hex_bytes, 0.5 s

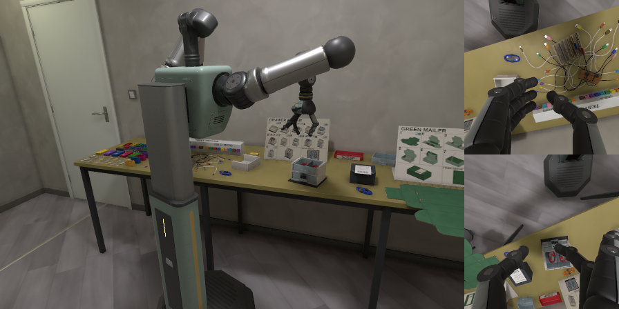R 312 331 1240, -1 100 0, -75 0 66, 42, tips 0 -31 145, 23 99 132, 0 29 147, -23 101 131. L -182 324 1678, 0 100 1, -76 -1 66, 15, tips 0 17 144, 23 -15 146, 0 -16 146, -23 -15 146. Base. Camera 659, -1 32 95, 100 4 0

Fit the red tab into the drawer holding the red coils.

7FE80B7FE800800800AA18008008008008008008008008008008008007FE80B804800800800DF9800800800800800800800800800800800800536F5C9E6
